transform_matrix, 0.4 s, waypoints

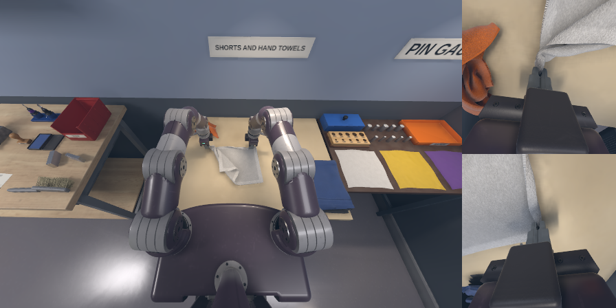R 567 -128 832, 4 0 -100, 100 0 4, 4. L 569 150 831, 4 -1 -100, -100 0 -4, 5. Base. Head 0 58. Camera 13 0 1630, 53 0 -85, 0 -100 0
right matrix: 0.002 0.999 0.038 0.567 1.000 -0.002 -0.003 -0.128 -0.003 0.038 -0.999 0.832; gripper: 0.004
left matrix: -0.001 -0.999 0.045 0.569 -1.000 0.000 -0.006 0.150 0.006 -0.045 -0.999 0.831; gripper: 0.005
base: 0.000 0.000 0.000
head: -0.001 1.011

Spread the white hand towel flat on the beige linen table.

right matrix: 0.002 0.999 0.035 0.567 1.000 -0.002 -0.003 -0.128 -0.003 0.035 -0.999 0.832; gripper: 0.000
left matrix: 0.001 -0.999 0.043 0.569 -1.000 -0.001 -0.005 0.150 0.005 -0.043 -0.999 0.831; gripper: 0.040
